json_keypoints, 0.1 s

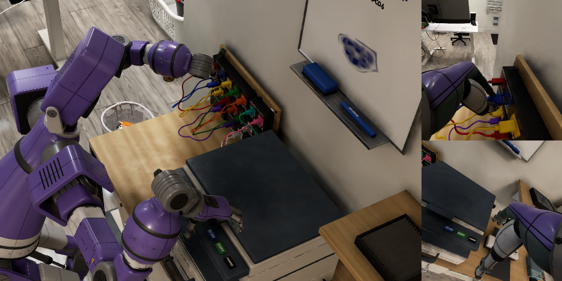R 340 -481 459, 0 0 -100, 100 0 0, 96, tips 15 -12 123, 21 106 124, 4 106 125, -13 107 122. L 673 272 248, 59 8 -81, 24 -97 9, 4, tips 10 -33 124, 16 -57 126, 7 -45 62, -10 -44 56. Base. Camera -61 -1308 1675, 30 64 -71, 92 -38 4
{"right": {"points": [340.6, -481.6, 578.8, 282.5, -481.5, 458.9, 398.5, -481.5, 458.7], "thumb": [14.9, -12.0, 123.1], "index": [21.1, 105.6, 124.2], "middle": [3.9, 106.3, 125.3], "ring": [-12.5, 106.7, 121.6]}, "left": {"points": [603.1, 262.6, 344.4, 676.3, 260.2, 248.6, 670.6, 282.9, 246.6], "thumb": [9.7, -32.7, 124.5], "index": [15.9, -57.5, 126.0], "middle": [6.5, -45.1, 62.2], "ring": [-10.2, -43.8, 55.7]}, "base": [0.0, 0.0, 0.000]}

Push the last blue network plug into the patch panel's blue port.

{"right": {"points": [340.7, -481.5, 578.8, 282.5, -481.4, 458.9, 398.5, -481.4, 458.7]}, "left": {"points": [606.8, 263.3, 344.1, 679.7, 262.5, 248.3, 674.9, 281.9, 246.6], "thumb": [14.2, -49.2, 119.8], "index": [18.6, -41.0, 119.9], "middle": [6.5, -44.7, 62.6], "ring": [-10.2, -43.3, 55.2]}, "base": [0.2, 0.0, 0.000]}
